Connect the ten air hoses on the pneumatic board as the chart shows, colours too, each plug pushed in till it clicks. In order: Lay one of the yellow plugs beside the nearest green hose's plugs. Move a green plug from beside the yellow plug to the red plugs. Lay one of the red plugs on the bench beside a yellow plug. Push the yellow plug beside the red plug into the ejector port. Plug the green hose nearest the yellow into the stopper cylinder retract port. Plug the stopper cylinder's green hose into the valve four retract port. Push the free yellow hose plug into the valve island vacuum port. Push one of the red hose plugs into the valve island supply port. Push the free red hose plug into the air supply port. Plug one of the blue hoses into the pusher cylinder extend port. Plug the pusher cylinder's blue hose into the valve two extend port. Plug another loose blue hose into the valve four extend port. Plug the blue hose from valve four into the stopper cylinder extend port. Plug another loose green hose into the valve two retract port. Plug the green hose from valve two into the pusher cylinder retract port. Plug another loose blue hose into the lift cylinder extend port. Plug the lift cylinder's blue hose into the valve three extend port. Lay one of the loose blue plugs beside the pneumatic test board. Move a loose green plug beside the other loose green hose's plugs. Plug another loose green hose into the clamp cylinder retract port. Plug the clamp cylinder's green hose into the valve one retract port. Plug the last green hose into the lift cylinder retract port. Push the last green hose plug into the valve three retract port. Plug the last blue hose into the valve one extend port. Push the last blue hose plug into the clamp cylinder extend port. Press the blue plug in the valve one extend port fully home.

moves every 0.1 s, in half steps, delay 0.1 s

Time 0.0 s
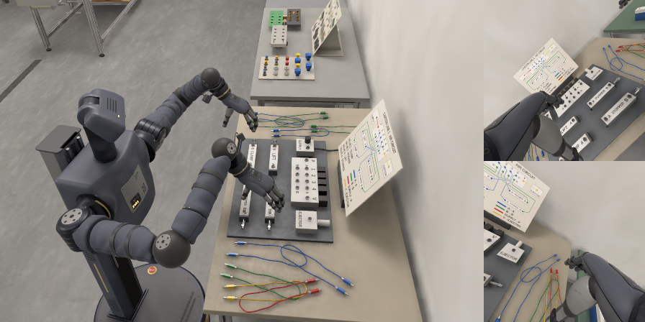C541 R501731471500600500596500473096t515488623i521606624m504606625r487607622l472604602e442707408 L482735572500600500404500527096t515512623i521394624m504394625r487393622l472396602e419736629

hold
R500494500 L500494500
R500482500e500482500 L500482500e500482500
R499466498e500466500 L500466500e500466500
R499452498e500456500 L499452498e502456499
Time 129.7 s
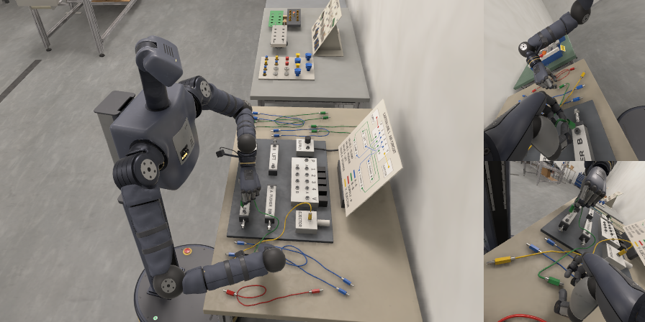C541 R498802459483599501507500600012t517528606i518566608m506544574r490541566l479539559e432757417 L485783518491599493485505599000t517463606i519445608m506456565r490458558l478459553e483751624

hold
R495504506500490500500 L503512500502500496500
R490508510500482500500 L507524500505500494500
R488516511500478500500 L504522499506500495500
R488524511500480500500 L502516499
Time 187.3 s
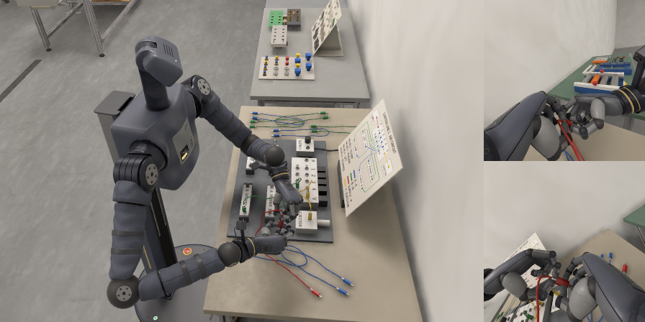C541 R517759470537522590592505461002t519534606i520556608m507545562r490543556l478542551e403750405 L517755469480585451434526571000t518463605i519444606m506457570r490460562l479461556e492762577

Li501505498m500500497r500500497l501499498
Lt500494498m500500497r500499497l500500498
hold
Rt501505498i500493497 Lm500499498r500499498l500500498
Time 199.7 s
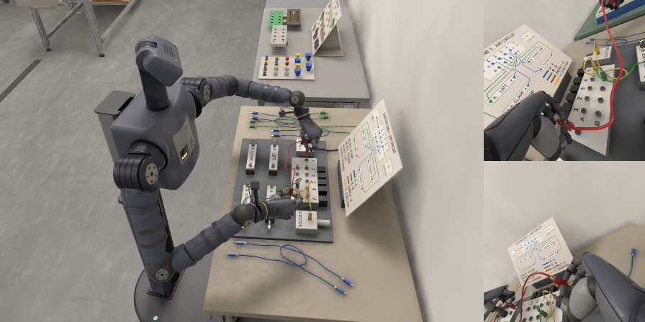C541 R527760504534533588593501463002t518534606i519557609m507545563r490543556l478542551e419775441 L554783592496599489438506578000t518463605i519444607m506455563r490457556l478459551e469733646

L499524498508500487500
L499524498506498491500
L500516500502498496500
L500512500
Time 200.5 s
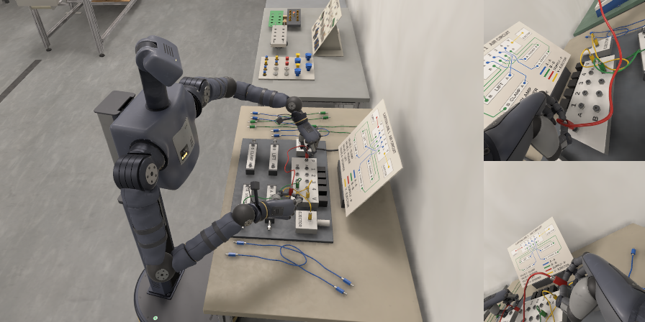C541 R527760504534533588593500463002t518534606i519557609m507545563r490543556l478542551e419774441 L554789593503600492438508578000t518463605i519444607m506455563r490457556l478459551e467735646

L498514501
L498514501
hold
hold
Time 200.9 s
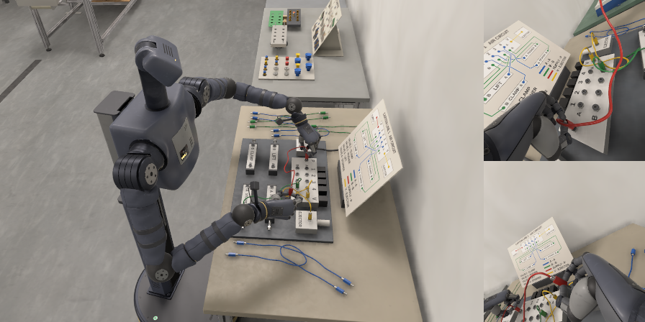C541 R527760504534533588593500463002t518534606i519557609m507545563r490543556l478542551e419774441 L554790593503600492437508578000t518463605i519444607m506455563r490457556l478459551e467736646

hold
hold
L498514501
L498520501
L498526501
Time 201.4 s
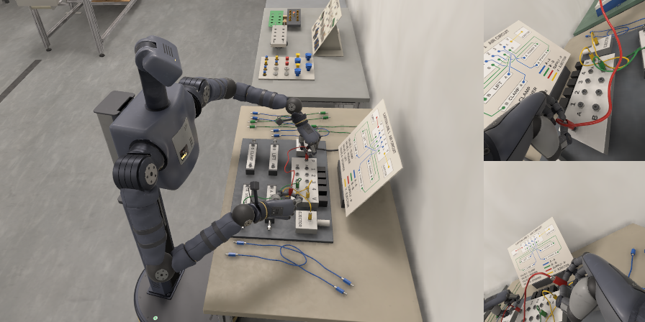C541 R527760504534533588593500463002t518534606i519557609m507545563r490543556l478542551e419774441 L554791593503600492437508578000t518463605i519444607m506455563r490457556l478459551e467736646

L498530501
L497534502
L498532504
L498528504
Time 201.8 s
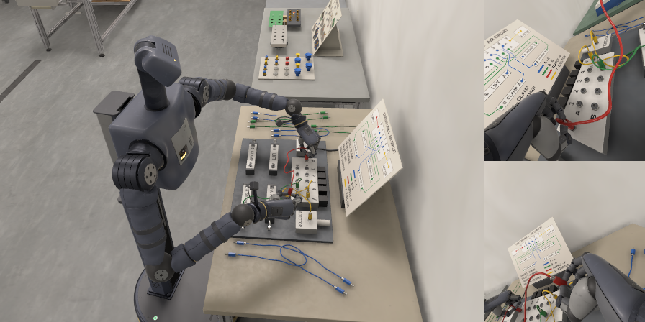C541 R527759504534533588593500463002t518534606i519557609m507545563r490543556l478542551e419774441 L554792592503600492438508578000t518463604i520444606m506455563r490457556l478459551e467737645

L499528506
hold
L498528504
hold
L497528502
L498528501
L498526501
L498518501
L498510501
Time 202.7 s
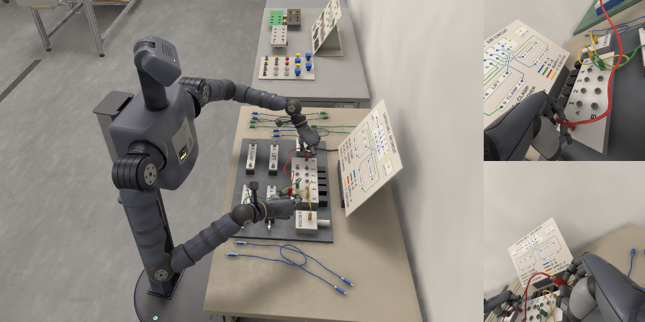C541 R526759504534533588593500463002t518534606i519557609m507545563r490543556l478542551e419774441 L554792592504600492438508578000t518463603i520444605m506455563r490457556l478459551e467737645

L500502500
L500496500
hold
L500498500
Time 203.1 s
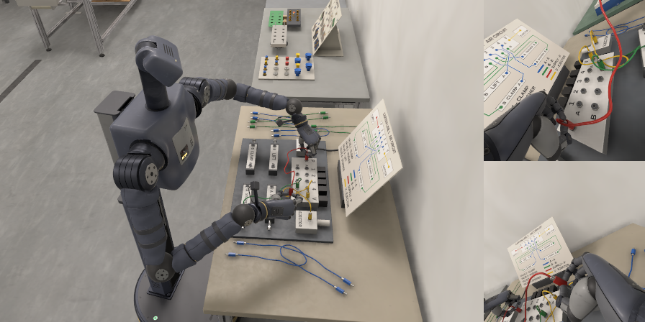C541 R527760504534533588593501463002t518534606i519557609m507545563r490543556l478542551e419775441 L554792592502600492438507578000t517463605i519444607m506455563r490457556l478459551e467736645

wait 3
Lt501495498i501505497r500500501
Lt500502500i499498499m500501504r500501502l501501502
Lt500508500i499490500m500500506r500501505l501502505
Lt499512502i498487501m500502508r500502505l501502508
Rt501508497i502490494 Lt499511503i498489501m500501508r500501504
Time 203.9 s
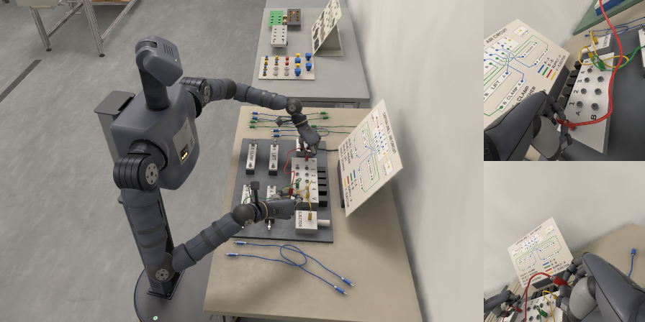C541 R527760504534533588593501463002t518534606i519557609m507545563r490543556l478542551e419774441 L554792593502600492438507578000t518464605i519443607m506455565r490457557l479459552e467736645

Lt500506501i499495500
Lr500500502
Lr500500502l500500501
L500498500t499507500i499493500r500500502
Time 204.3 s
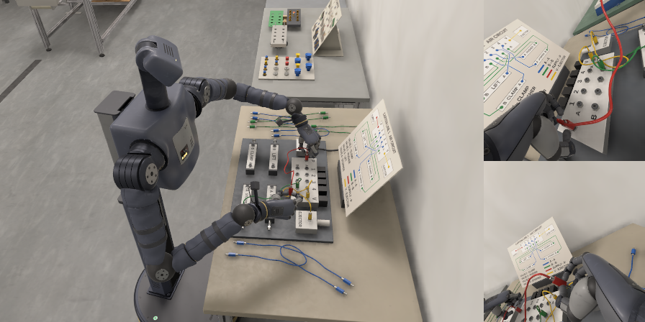C541 R527760504534533588593501463002t518534607i521557609m507545563r490543556l478542551e419774441 L554792593502600492438507578017t517475607i517431607m506457574r490459563l479461559e467736645

R500500500t501509495 L500494500t498507500r500500502
L500490500t499505500i499494500
L500486500t499509507i499490510r500501501
L499480498t500511514i499487516r500501501
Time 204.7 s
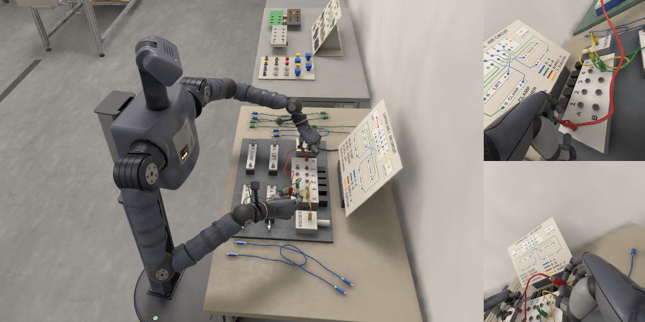C541 R527760504534533588593501463002t519534607i521557609m507545563r490543556l478542551e419775441 L554791593502600492438507578027t516482607i516424607m506457575r490459565l479461560e467736646

L499476498t499511514i499490513
L498472501i500496506
L500466500t500502503
L500462500
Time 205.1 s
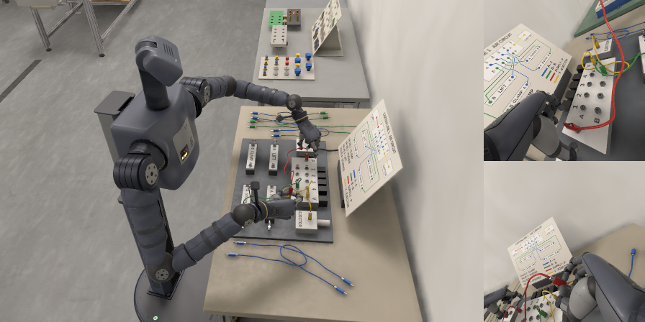C541 R527760504534533588593501463002t519534607i521557609m507545563r490543556l478542551e419775441 L554786593502600492438507578046t515494622i515410624m506457575r490460566l479461560e467733647

L500458500t500501501
L500454500
L500452500
L493446475497500502500t500501500
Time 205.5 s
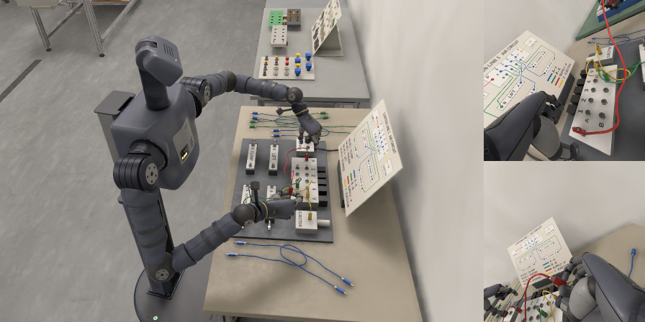C541 R527760504534533588593501463002t519534607i521557609m507545563r490543556l478542551e419775441 L554777593502600492438507578046t515495624i515411624m506457575r490460566l479461560e468728649

L479438423489500506500
L468440386484500509500
L466456375484500509500
L465468378483500508500t500497496i500507490
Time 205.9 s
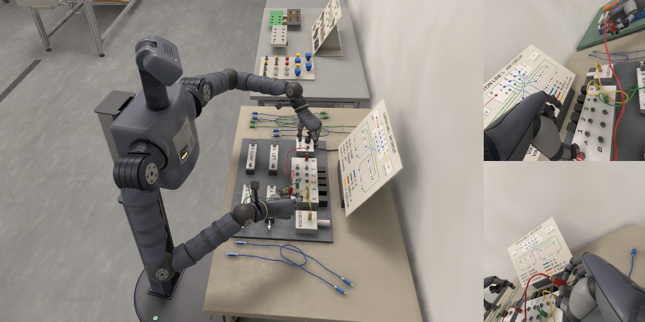C541 R527760504534533588593500463002t519534607i521557609m507545563r490543556l478542551e419775441 L550764578499599486437510577047t515496624i515411624m506457575r490460566l479461560e471727648

L466474380482500509500t501490488i501512483
L466474380482500509500t501489484i501510485
L466474380482500509500t501490487i501509493
L466474380482500509500t500490494i501510499
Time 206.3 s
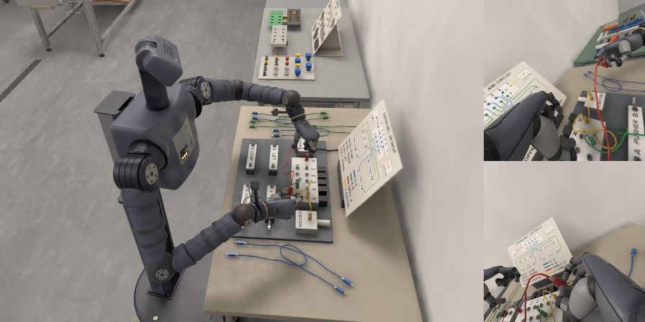C541 R527760504534533588593500463002t519534607i521557609m507545563r490543556l478542551e419775441 L542758551492596474436515575031t516486613i516423609m506457575r490460566l479461560e479737639

L466474380483502508500t501490498i501507500
L467474384483502508500t501491499i501505500
L470476395485502507500t500502499i500501499
L475480414486500505500t499503499i500503499m500500498r500500499l500500498
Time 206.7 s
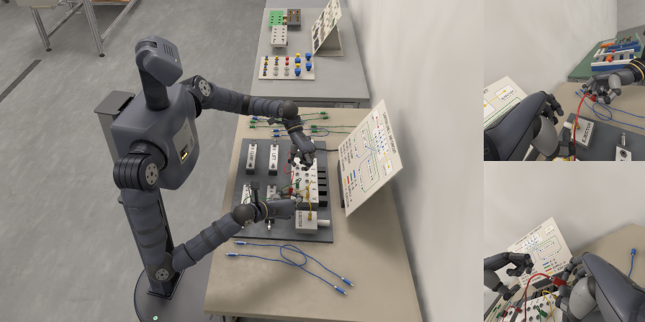C541 R527760504534533588593501463002t519534607i521557609m507545563r490543556l478542551e419775441 L535752525486591462436521574015t517474607i517432608m506457575r490460566l479461560e489746624

L482486436490500503500t500501500i500502500m499500500r499500500l500500499
L487490460494500502500t500497501m499500500r500500501l500500501
Lt501496501m500500501r500500501l500500501
Rt502510495 Lt500499500i500501500
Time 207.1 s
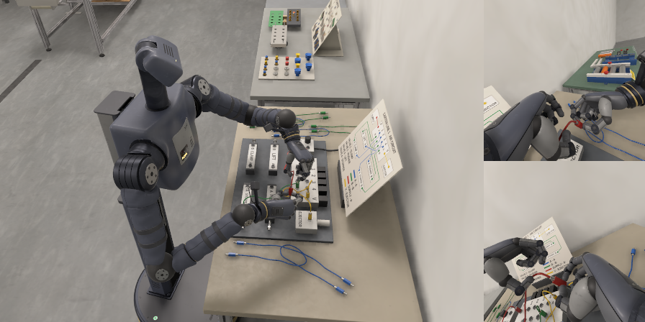C541 R527760504534533588593501463002t519534607i521557609m507545563r490543556l478542551e419775441 L530748510483588456435524572015t517475606i517434607m506457574r490460566l479461559e493751612

L501502502t500497499i500504499m500500499r500500498l500500499
L500500500t500500499i500501500m500499500r500500499l501500500
Lt500497499i500503499m500500499r500500499l501500499
Lt501499500i500498500m500500501r500500501l500500501
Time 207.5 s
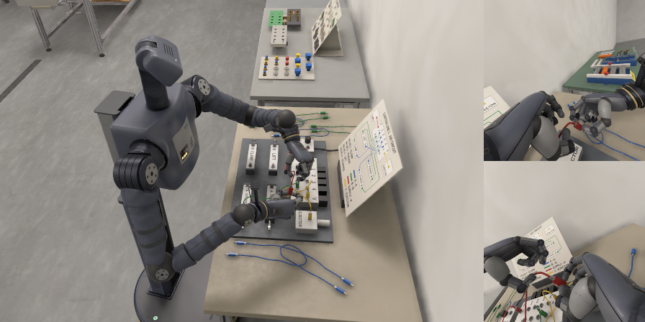C541 R527760504534533588593501463002t519534607i521557609m507545563r490543556l478542551e419775441 L530748509483588456435524572012t517473606i518436607m506456573r490460565l479461559e493751612

hold
Lt500500501i500498501
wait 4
L495504494505498494500
L488510487512498489500
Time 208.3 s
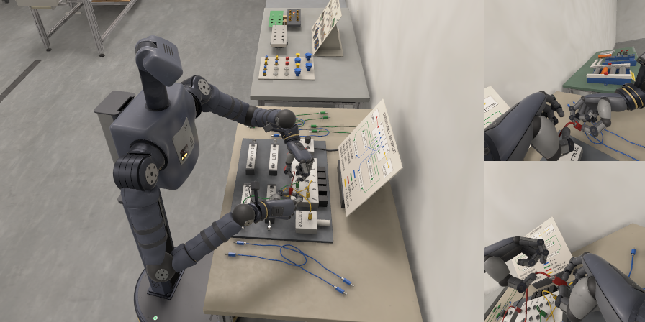C541 R527760504534533588593501463002t519534607i521557609m507545563r490543556l478542551e419775441 L530748509483588456435524572011t517471607i518434608m506457574r490460566l478461560e493751612

L483516481515498486500
L487522480512496486500t500496500i500504500
L491520484508498491500t500497499i500502499l501500499
L494516492505500496500t500497500i500503500
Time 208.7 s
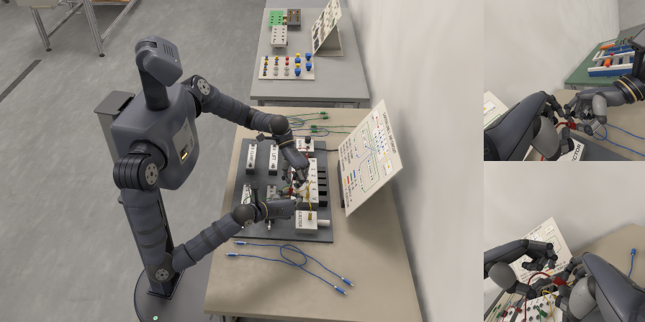C541 R527760504534533588593501463002t519534607i521557609m507545563r490543556l478542551e419775441 L528753506493593464436524573008t517469607i518436608m506457574r490460566l478461560e494752609

L498510497t500500499i500502499
Lt501497498i501504498m500500498r500500498l500500498
Lt500501500i500501500m500499500r500500499l500500501
Lt500499500i500503500m500500499r500500499l500500499
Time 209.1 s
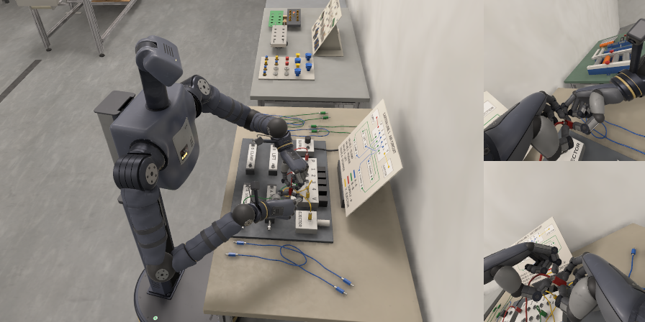C541 R527760504534533588593500463002t519534607i521557609m507545563r490543556l478542551e419775441 L527754505494594465436523574004t518467605i518439607m506457573r490460565l479461558e494753608

Lt500500501i500499501m500500501r500500501l500500501
Lt500498499i500502499
Lt500498501i500502501
Lt500499500i500502500
Lt500496499i501504499m500500498r500500498l500499498
Lt500500499i500501500m500500501r500500501l501500500
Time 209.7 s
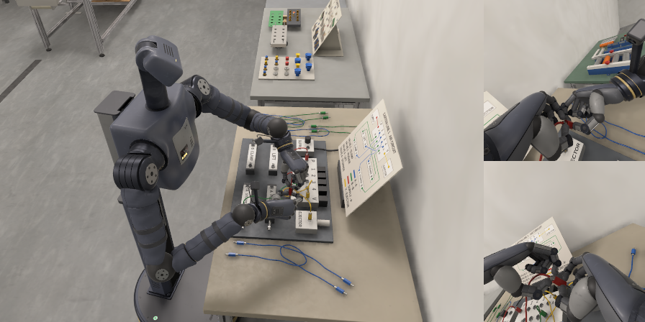C541 R527760504534533588593500463002t519534607i521557609m507545563r490543556l478542551e419775441 L527754505494594465436523574002t518465606i518441608m506457574r490460566l479461559e494753608

L500504497t500498499i500503499m500500499r500500499l500500499
L500506497t500497499i500503499m500500497r500500497l500500497
L499506498t500495498i501505497r500500497l501500497
Li501504498m500500497r500500497l501499497
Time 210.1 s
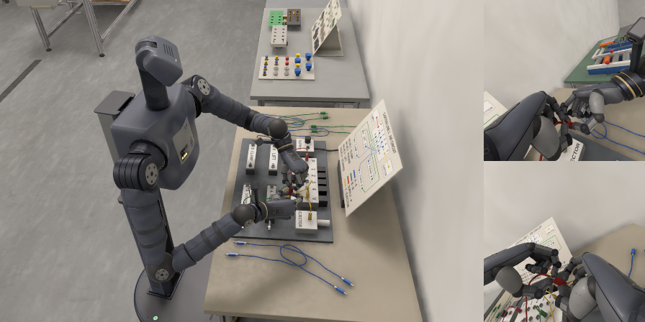C541 R527760504534533588593501463002t519534607i521557609m507545563r490543556l478542551e419774441 L527755505494594465436523574000t518464605i519444606m506457571r490460563l479461557e494753607

Lt501495498i501504498m500500497r500500497l501499498
Li501505498m500500497l500500498
Lm500500497r500500497l500500498
Lt500495498m500500497l500500498
hold
Lm500500497r500499498l500499498
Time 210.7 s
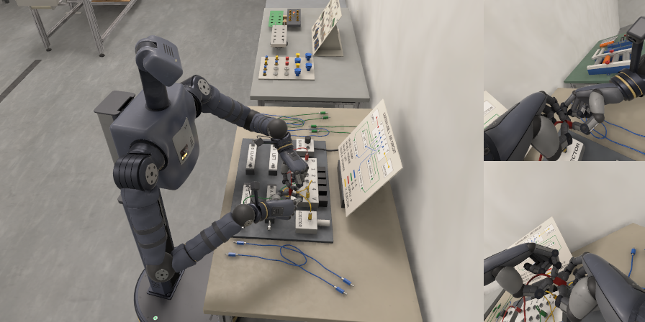C541 R527760504534533588593501463002t519534607i521557609m507545563r490543556l478542551e419775441 L527755505494594465436523573000t518463605i519444606m506456567r490460559l479460553e494753608

Rt502508496i499492496
Rt501503499i500497499
Rt500499500i500501500 Lm500499498r499499499l500499499
Rt500498500i501502500
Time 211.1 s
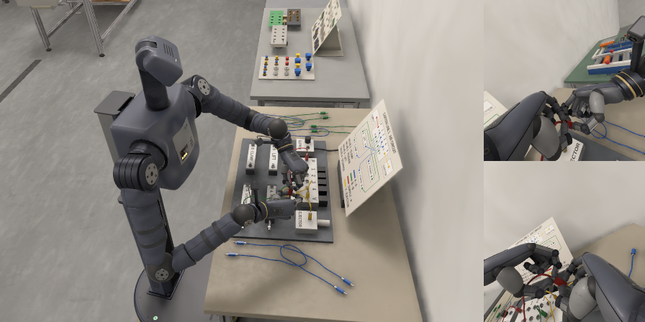C541 R527760504534533588593500463002t519534607i519557609m507545563r490543556l478542551e419775441 L527755505494594465436523573000t518463605i519444606m506456565r491459557l478459551e494753608

Rt500496500i500503500
Rt500496500i501505500 Lt500496499i500503499m500500499r500498499
Rt499496500i499507499m500499504r500499504l500499501
Ri498506499m500500506l501497503
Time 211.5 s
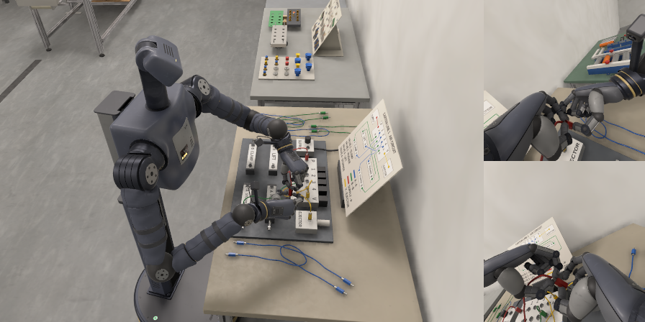C541 R527760504534533588593500463009t519529607i521561609m507545563r490543556l478542551e419775441 L527755505494594465436523574000t518463605i519444607m506455563r490458556l478458551e494754608

Rm500500506r500497504l501498506 Li501504498
Ri498501500m499500506r500499505l501499504
R499500498t499499500i499501500m499499505r500499505
R494496489r500501503l500500502 Lt500495498
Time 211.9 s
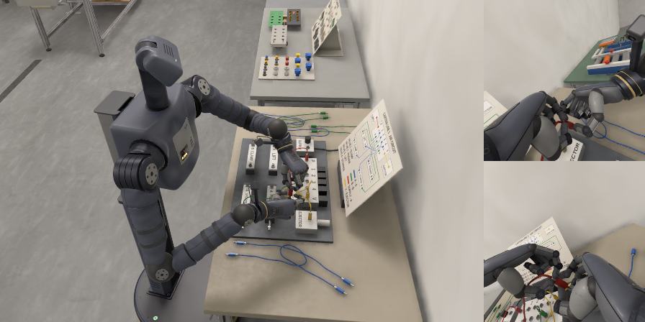C541 R527760504534533588593501463012t518528607i518566608m506544571r490540563l479540556e419775441 L527755505494594465436523574000t518463605i519444607m506455563r490457555l478458550e494754608

R489490476r500500502 Li500505498
R482482453l500500502 Li501505498
R475478434498500501500l500500502 L501500502
R470494430491506517500 L506500518
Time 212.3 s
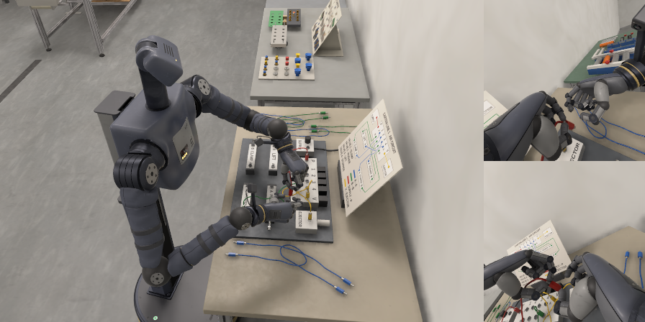C541 R524757497534533588593501463013t517527607i518567608m506544574r490540566l478540558e417773436 L527755505494594465436523574000t518463606i519444608m506455563r490457555l478458550e494754608

R470518437481510535500m500500501 L511500542503498500500t501494498i501506497
R474534449477512545500 L518502574504496499500
R479542459475512549500 L527504598506496501500
R471548462475514549500 L531504610507496500500
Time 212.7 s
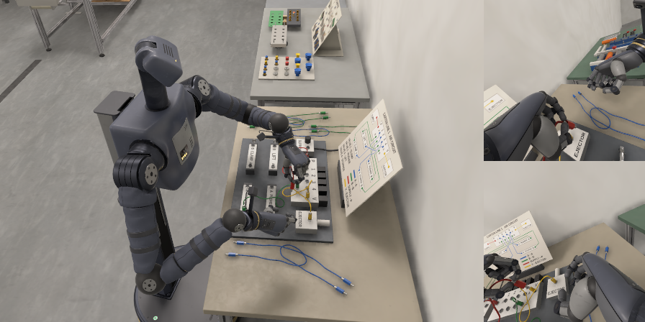C541 R518762483530553580587519455013t517527607i518567608m506543574r490540566l478540559e414768427 L530756516495594467435522573000t518463606i519444608m506455563r490457555l478458550e491751615

R461554462472518546500 L533504616507496500500
R442556466469524539500 L532504619507494500500t501493497i501507496
R425554477466532528500 L531504620508494501500
R413548488467540515500e459514516 L532506621508496501500
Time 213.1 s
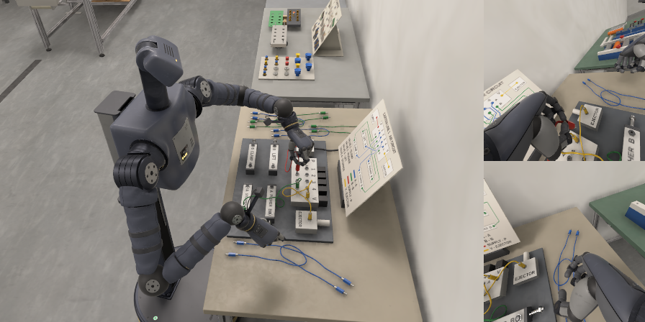C541 R507774475521575562571532437013t517527607i518567608m506543574r490540566l478540559e417766424 L538757542496596472432518571000t518462606i519444608m506455563r490457555l478458550e483739635

R409542499471544505500 L534506620510496500500
R409536506474546499500 L532504619510494500500e458432550
R413532511476546495500 L532504619507494500500e461428542
R415536514477548493500 L534506620507496500500e468426534
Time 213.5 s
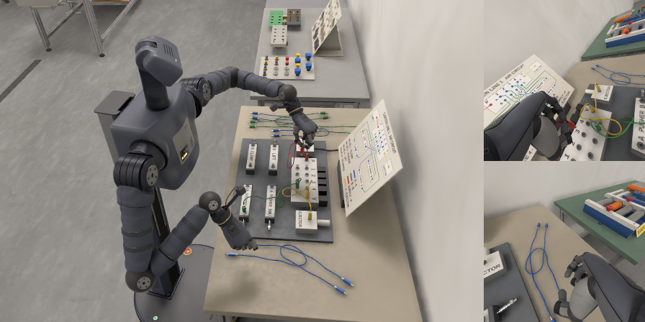C541 R491783474533586540548521415013t517527607i518567608m506543574r490540566l478540559e406770430 L544758565497597477430514570000t518462606i519444608m506455563r490457555l478458550e473724649

R417542516478546494500e427520573 L535506619508496501500e474444522
R429554516481540495500e419514582 L534508617508494501500e477480513
R445564514485530497500e419504579 L531514617510494500500e481508505
R466560508489518498500e436498561 L528538607508496501500e489520498
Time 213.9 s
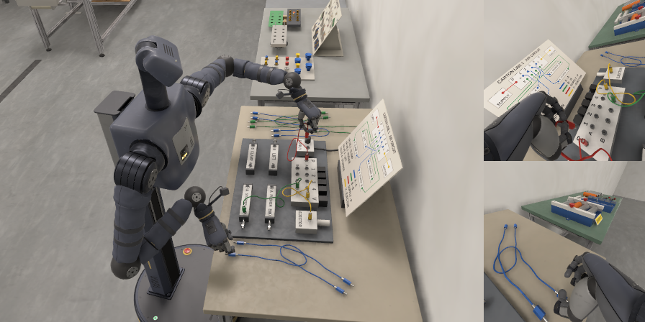C541 R474792475546588513518505402013t517527607i518567608m506543574r490540566l478540559e390774444 L552759591498598482427510568000t518462606i519444608m506455563r490457555l478458550e466713654

R484548502494508499500e457494543 L526564593508498501500
R496528501498504501500e478496524 L518584564506498501500
L511588534504498499500
L505576514
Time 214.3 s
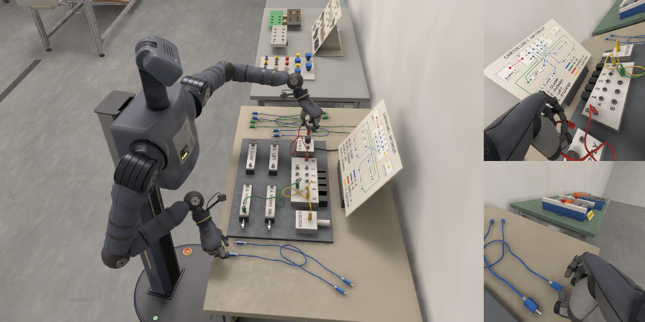C541 R470802476547588504509500400013t517527607i518567608m506543574r490540566l478540559e380773453 L557771611497599487426507567000t518462606i519444608m506455563r490457555l478458550e465719653

L501554504
L499528498
hold
hold
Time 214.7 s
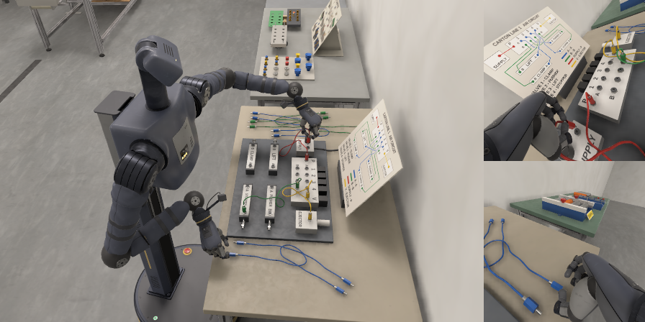C541 R470802476547588504509500400013t517527607i518567608m506543574r490540566l478540559e380773454 L557784613498599488425506566000t518462606i519444608m506455563r490457555l478458550e465726651

L500500500
hold
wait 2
R510518497 L497512500517498489500
R518534497 L498522497530498480500
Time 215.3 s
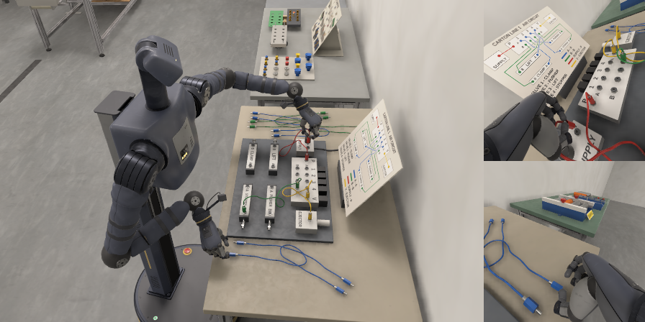C541 R470803476547588504509500400013t517527607i518567608m506543574r490540566l478540559e380773454 L558784614499599490425506566000t518462606i519444608m506455563r490457555l478458550e465726651

R513536498 L496520495522500483500
R503528498 L500514497
R500518500 L500512500
R500510500 L500510500
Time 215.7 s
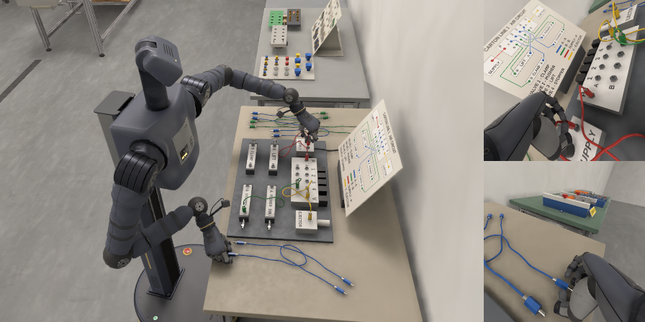C541 R472810475547588504509500400013t517527607i518567608m506543574r490540566l478540559e381773454 L557788613508600503425504566000t518462606i519444608m506455563r490457555l478458550e463723652

L500510500
R500502500 L500514500
L498516501500500500500
Rt500501500 L498520501
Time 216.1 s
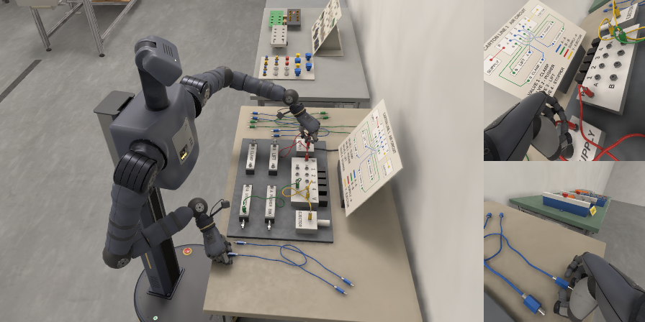C541 R472810475547588504509500400013t517527607i518567608m506543574r490540566l478540559e381773454 L558789613509600503425505566000t518462606i519444608m506455563r490457555l478458550e463725652

hold
hold
hold
Rt499504500i500496500 L497520502t501492496i501508496
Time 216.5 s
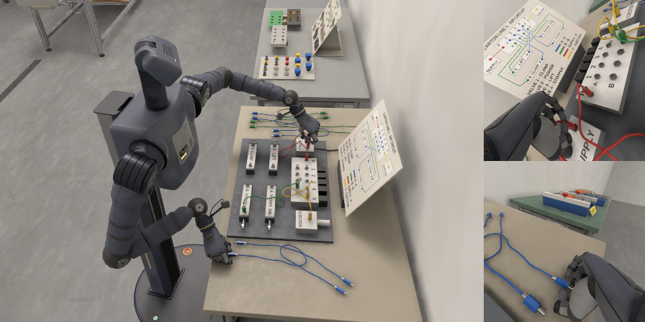C541 R472810475547588504509500400013t518527607i518567608m506543574r490540566l478540559e381773454 L558790613509600503425505566000t518463606i519444608m506455563r490457555l478458550e463726652

Rt500505500i500495500 L497526502
Ri501495500 L497532502
Ri501495500 L498536504
Ri501495500 L496540505
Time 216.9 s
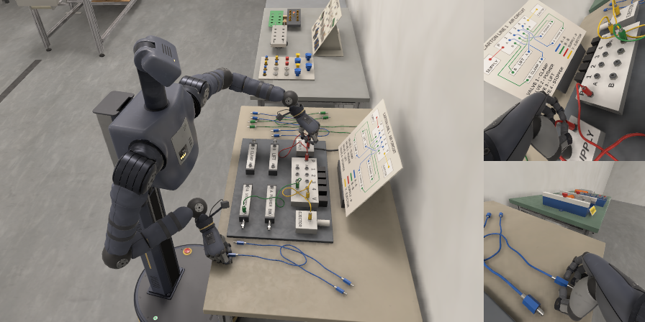C541 R472810475547588504509500400006t518532606i518562608m506543574r490540566l478540559e381773454 L558791613510599503425506566000t518463604i520444606m506455562r490457555l478458550e463727651

Rt499502500i500495500 L496542505
Rt500499499i500499499 L496544505
Rt500503498i500496497m500500498r500500499l501500499 L496542508
Rt501506497i501494496m500500497r500500497l501500497
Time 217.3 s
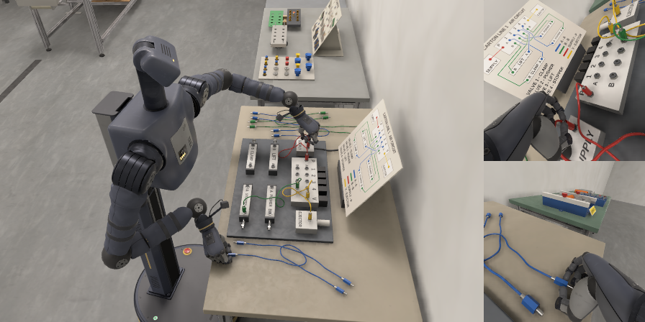C541 R471810475547588504509500400004t518532606i519559608m506543574r490540566l478540559e381773454 L558791613511599502425506566000t518463603i520444606m506455562r490457555l478458550e463728651

Rt500505498i500496498m500500497 L495542506
Rt500503499i500497499m500500497r500500497l500500497 L495534504
Rm500500497r500500497l500500498 L496534501
R504492502m500500497l500500498
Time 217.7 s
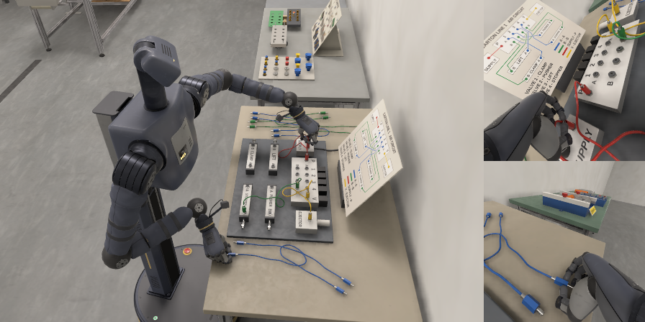C541 R472810475547588504509500400003t518533606i518558607m506544570r491540562l479540556e381773454 L558792614510599502425506566000t518464604i520445605m506455562r490457555l478458550e463728651

R504484502m500500497r500500497l500501498 L498532501
R506474501 L498524501
R506466501m500500497r499501498l500501498e507504500 L498514501
R504464502e507504500 L498508501
